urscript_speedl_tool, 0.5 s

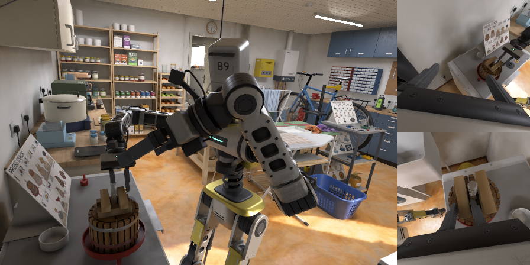R -232 420 713, 25 81 -53, -91 1 -42, 32. L -90 170 422, -79 59 17, 33 18 93, 110. Base. Camera 601, 2 28 96, 100 -7 0

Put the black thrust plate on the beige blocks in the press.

speedl(in_tool([-0.111, -0.020, -0.076, -0.20, -0.02, 0.28]), a=5) # right
rq_move(181) # right
speedl(in_tool([0.000, 0.000, 0.000, 0.00, 0.00, 0.00]), a=5) # left
rq_move(0) # left
set_base([0.000, 0.000, 0.000])
